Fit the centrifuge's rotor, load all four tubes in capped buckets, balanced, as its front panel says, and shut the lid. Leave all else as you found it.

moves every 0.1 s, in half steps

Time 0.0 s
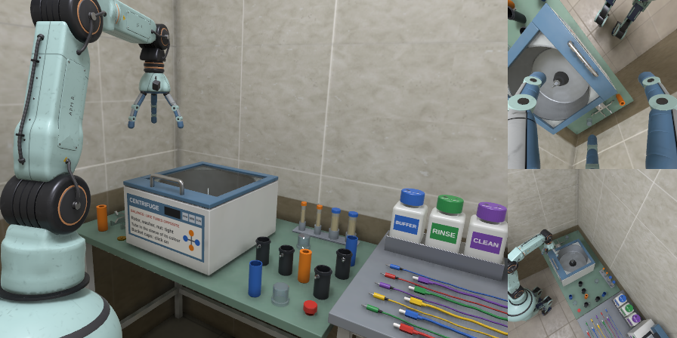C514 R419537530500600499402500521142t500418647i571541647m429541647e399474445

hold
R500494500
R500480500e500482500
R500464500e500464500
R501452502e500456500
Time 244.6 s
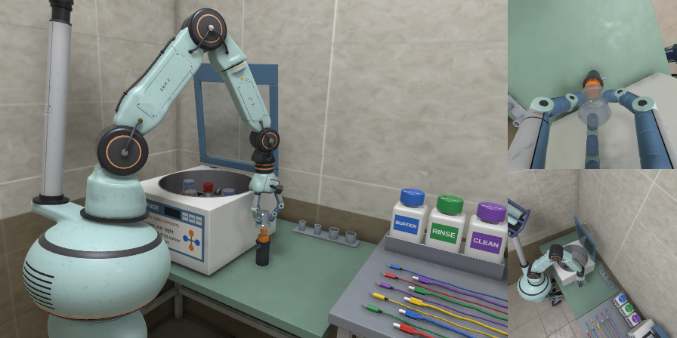C514 R506608519504600497400504505036t500478646i524514646m476514646e460472503

hold
hold
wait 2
R503506501i466483479
R505512502501500502500
R505526502
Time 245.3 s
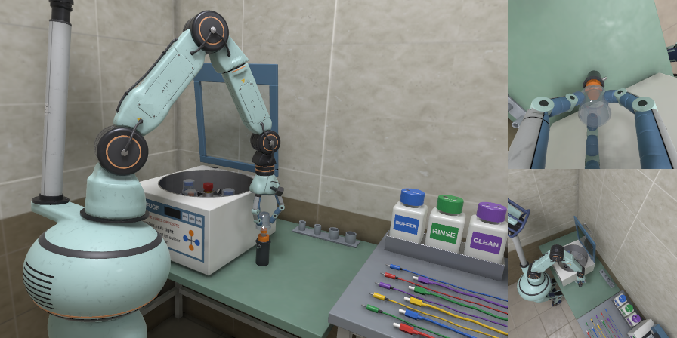C514 R507610519503600498400503505036t500478646i523514646m476514646e461473503

R503540501
R501546502
R500544500
R500534500
R499528498t500525486i469481480m533482480
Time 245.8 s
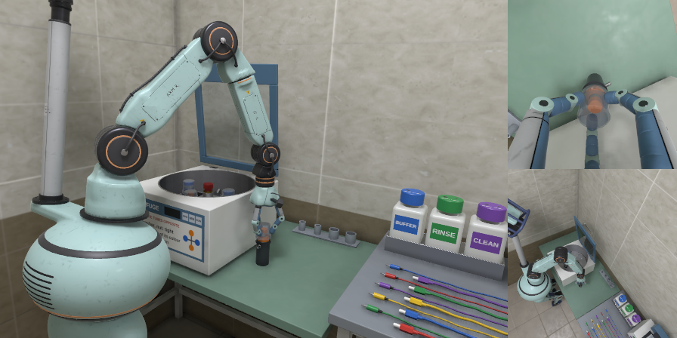C514 R507619519503600497400504505036t500478645i522515644m474514646e467479507

R500534500
R500534500
R497522499
R498524501
R499524503498500501500
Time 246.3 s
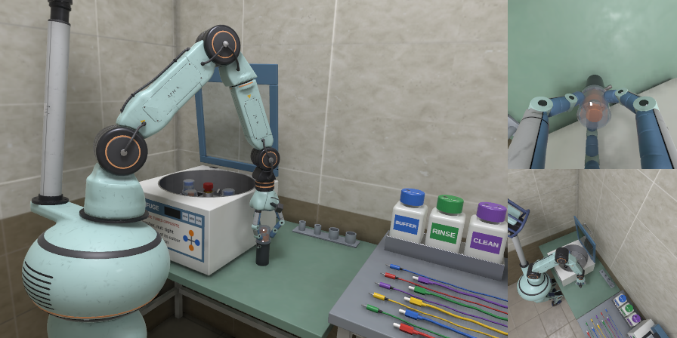C514 R507622519504600498400504505035t500478645i524514644m476513644e469481507

hold
R498522501i468481481m531483482
hold
R498520501
R500510500500500500500
R501498502
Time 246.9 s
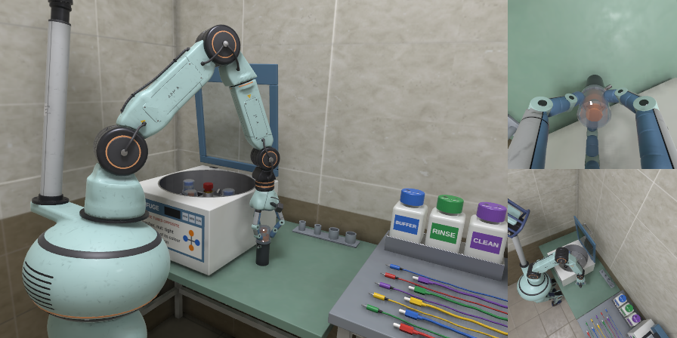C514 R507622519504600498400504505035t500477645i524514645m477513644e469481507

R501482502
R500462500
R500428500500504500500
R501402502502510499500
R503384507502524499500
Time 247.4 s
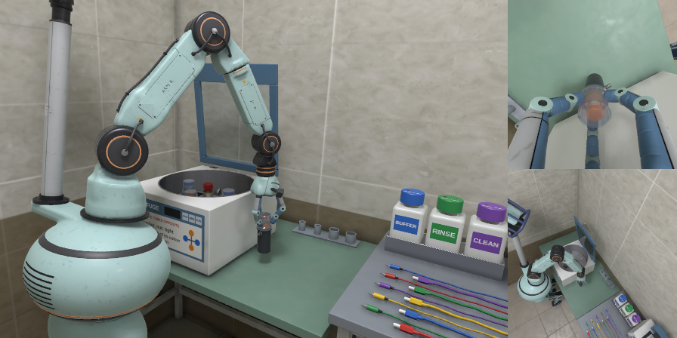C514 R508607520504600499400504509036t500478645i524514645m476514645e460472503

R503376512503538501500
R505372520505550502500
R508374530506560504500t500525487i467482480m531481480
R508384545506564504500
R505396562506566504500
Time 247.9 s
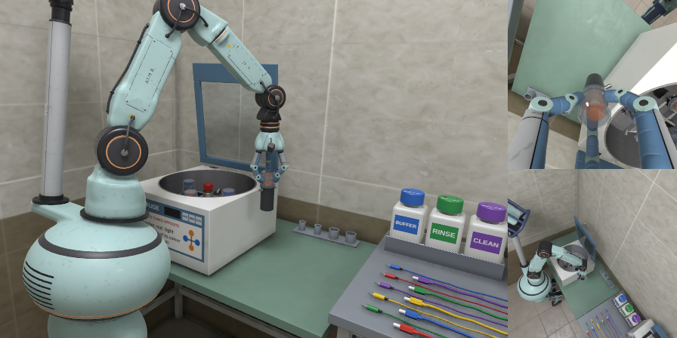C514 R509574527503600501416502555036t500478645i524514645m476514645e442461495

R490422580508566503500
R472446595508566503500
R449472597508566503500
R430490595508568503500
R415504587508564503500
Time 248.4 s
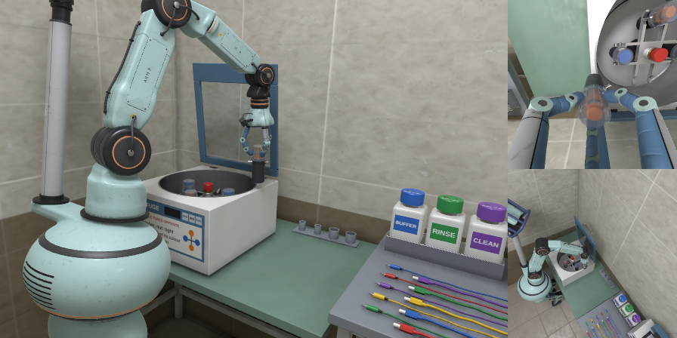C514 R499561551504600505465496593036t500478645i524514645m476513645e436460497

R405516585506560504500
R405528585505554502500
R409542583505546502500
R423554579505530502500
R439564571504514503500
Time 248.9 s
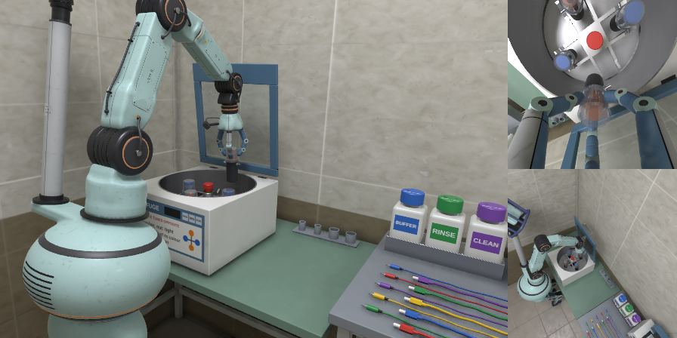C514 R475570573506600507509493599036t500478645i524514645m476513645e433461505

R461558554
R481544534
R492526515
hold
hold
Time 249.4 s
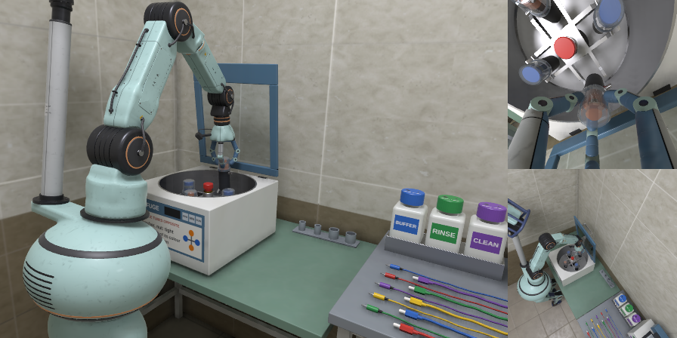C514 R469580582505600507511492599036t500478645i524514645m476513645e434466513

R500500500
hold
hold
Rt500525488i468480480m533482480
hold
